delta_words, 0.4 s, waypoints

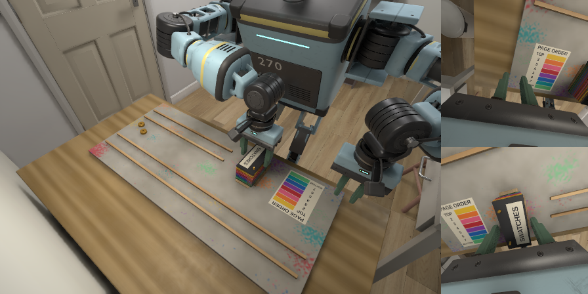R 92 482 431, 0 100 0, -79 0 61, 65. L 286 458 288, -1 100 0, -79 -1 61, 24. Base. Camera 561, -1 72 70, 100 2 0

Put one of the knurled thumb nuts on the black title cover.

R left 7 up 18 away 4 tipleft 1 close 29 L right 0 tipaway 0 B500500500
